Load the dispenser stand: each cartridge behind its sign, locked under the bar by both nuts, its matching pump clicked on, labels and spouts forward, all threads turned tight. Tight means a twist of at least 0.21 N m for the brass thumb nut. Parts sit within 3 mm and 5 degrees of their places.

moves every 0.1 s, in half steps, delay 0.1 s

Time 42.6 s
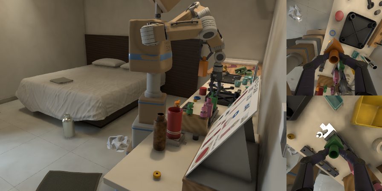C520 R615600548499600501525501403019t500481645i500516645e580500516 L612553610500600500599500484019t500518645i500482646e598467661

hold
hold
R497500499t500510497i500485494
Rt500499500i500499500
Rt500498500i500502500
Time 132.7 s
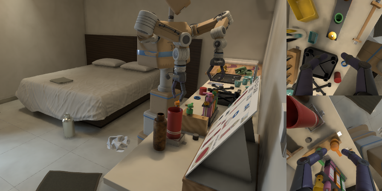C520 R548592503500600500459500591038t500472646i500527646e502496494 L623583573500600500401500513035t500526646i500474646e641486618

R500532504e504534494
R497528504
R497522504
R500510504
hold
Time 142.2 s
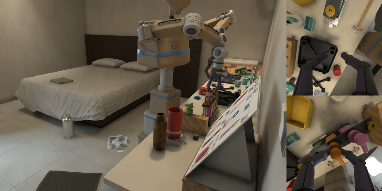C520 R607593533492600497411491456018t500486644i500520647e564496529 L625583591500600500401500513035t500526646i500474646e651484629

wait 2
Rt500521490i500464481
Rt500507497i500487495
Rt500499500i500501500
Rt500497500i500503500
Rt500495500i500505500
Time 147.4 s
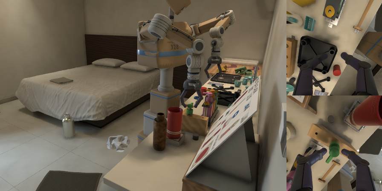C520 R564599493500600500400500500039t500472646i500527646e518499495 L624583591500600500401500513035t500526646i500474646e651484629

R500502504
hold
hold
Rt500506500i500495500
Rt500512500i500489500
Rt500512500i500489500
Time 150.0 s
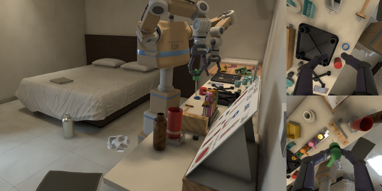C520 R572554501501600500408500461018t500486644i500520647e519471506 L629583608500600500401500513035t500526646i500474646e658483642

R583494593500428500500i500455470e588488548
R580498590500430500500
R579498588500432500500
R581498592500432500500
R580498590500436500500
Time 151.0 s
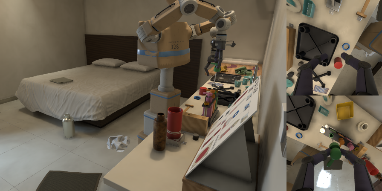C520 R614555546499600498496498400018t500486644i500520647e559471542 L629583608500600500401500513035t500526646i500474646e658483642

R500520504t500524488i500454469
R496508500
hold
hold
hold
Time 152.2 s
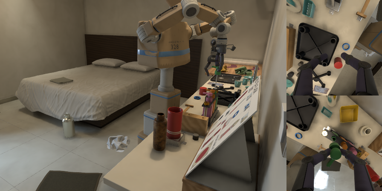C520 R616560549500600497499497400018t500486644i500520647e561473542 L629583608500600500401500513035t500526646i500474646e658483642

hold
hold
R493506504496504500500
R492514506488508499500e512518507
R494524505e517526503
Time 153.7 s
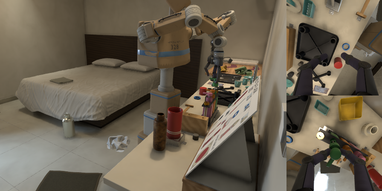C520 R615579549500600492495492400018t500485644i500520647e566486540 L629582608500600500401500513035t500526646i500474646e658483642

R496524500
R495530498t500527485i500456472
R496534500
R496528500
R496524500
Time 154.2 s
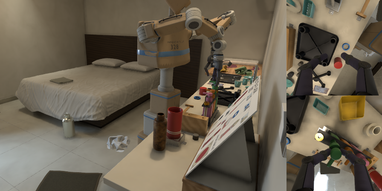C520 R615584549500600491495491400018t500486644i500520647e568489540 L629583608500600500401500513035t500526646i500474646e658483642

R494518501
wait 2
R496506500
hold
R496510502
R495512503
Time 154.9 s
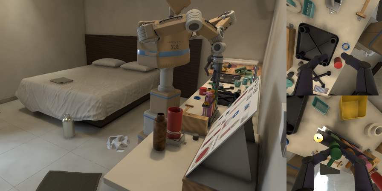C520 R615587549500600491495491400018t500486644i500521647e568491540 L629583608500600500401500513035t500526646i500474646e658483642

R495516503
R495518503
R496518502e505524497
R496518502e506530495
R495518503e504526494
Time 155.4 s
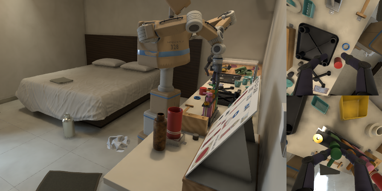C520 R615589549500600491495491401018t500486644i500521647e569493540 L629582608500600500401500513035t500526646i500474646e658483642

R495518503e503522496 L497498499
R495518503e504522498
R496518502
R496518502
R494518501
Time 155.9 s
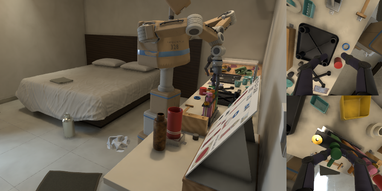C520 R615592549500600491495491401018t500486644i500521647e569497539 L629582608500600500401500513035t500526646i500474646e658483642

hold
hold
R494502501
R494494501
R496492502
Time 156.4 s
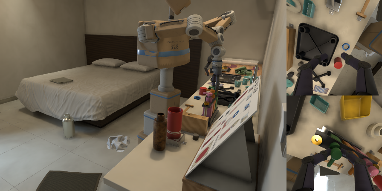C520 R615593549500600491495491401018t500486644i500521647e569498539 L629583608500600500401500513035t500526646i500474646e658483642

hold
hold
hold
R496496500
hold
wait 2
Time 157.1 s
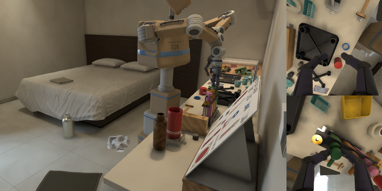C520 R615593549500600492495492400018t500486644i500520647e569497539 L629583608500600500401500513035t500526646i500474646e658483642

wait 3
R496498500
Rt500525487i500457474
Rt500513495i500477491
Rt500499500i500501500
Rt500497500i500502500
Rt500495500i500505500
Rt500488501i500510499
Rt500486501
Rt500489502i500505500
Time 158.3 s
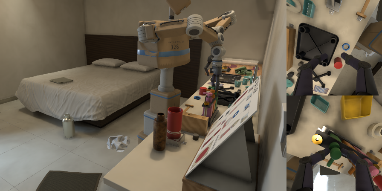C520 R615593549500600492495492400033t500477645i500527647e569497539 L629583608500600500401500513035t500526646i500474646e658483642

Rt500495501i500501500
R501494497t500499501i500499500
R505490493
R505478493
R502464495
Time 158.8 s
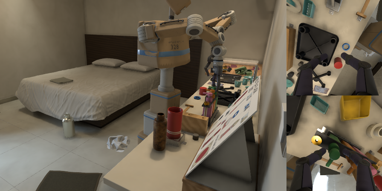C520 R616592548500600492496492400044t500470646i500530647e569497539 L629583608500600500401500513035t500526646i500474646e658483642

R497444499
R496420500
R482408509503500501500
R461410521505500502500
R443430530509502500500
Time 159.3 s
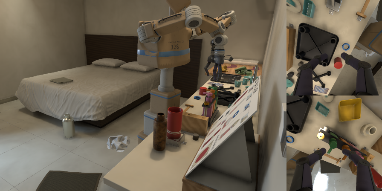C520 R615574549500600493496493400044t500470646i500530647e566486539 L629583608500600500401500513035t500526646i500474646e658483642

R433460535511500499500e460462459
R439484530510500502500e470476470
R455494522508500503500
R476498514
hold
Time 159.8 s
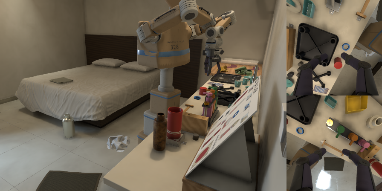C520 R602566556500600500496500400043t500470646i500530647e557477531 L629583608500600500401500513035t500526646i500474646e658483642

hold
hold
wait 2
R496500502
hold
hold
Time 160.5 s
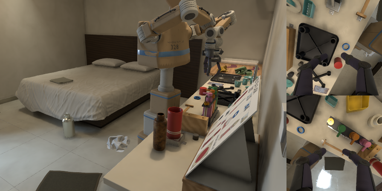C520 R601567557500600500495500400043t500470646i500530647e557477530 L629583608500600500401500513035t500526646i500474646e658483642

hold
hold
hold
hold
hold
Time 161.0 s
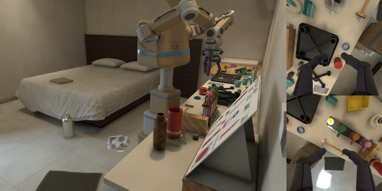C520 R601567557500600500495500400043t500470646i500530647e557477530 L629583608500600500401500513035t500526646i500474646e658483642

hold
hold
hold
hold
hold
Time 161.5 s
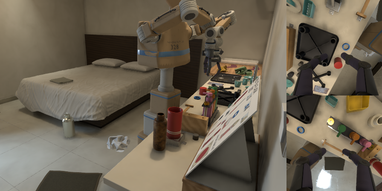C520 R601567557500600500495500400043t500470646i500530647e557477530 L629583608500600500401500513035t500526646i500474646e658483642

done
